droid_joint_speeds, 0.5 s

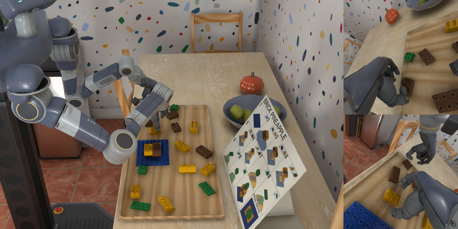R joints 1 60 -69 69 78 -68 -42, 439 141 791, 0 0 -100, -16 99 0, 62, tips 15 8 124, 23 85 126, 6 85 125, -10 40 66, -21 39 59. L joints 86 21 -82 119 3 -89 32, 422 321 790, -1 0 -100, -86 -50 0, 20, tips 17 -23 107, 17 -71 108, 6 -43 74, -10 -40 66, -21 -39 60. Torso joints 494. Base. Camera 512 -1270 1734, 0 84 -54, 100 -1 -2

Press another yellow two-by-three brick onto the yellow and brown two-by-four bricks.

[-0.01, -0.07, -0.02, -0.05, -0.03, 0.06, -0.06, 0.44, 0.000, 0.011, 0.000, 0.000, -0.006, -0.002, 0.000, -0.010, 0.000, 0.000, 0.000, 0.000, 0.000, 0.000, 0.000, 0.00, 0.00, 0.00, 0.00, 0.00, 0.00, 0.00, 0.79, 0.000, 0.000, 0.000, 0.000, 0.000, 0.000, 0.000, 0.000, 0.000, 0.000, 0.000, 0.000, 0.000, 0.000, 0.000, 0.000, 0.000, 0.000, 0.000]
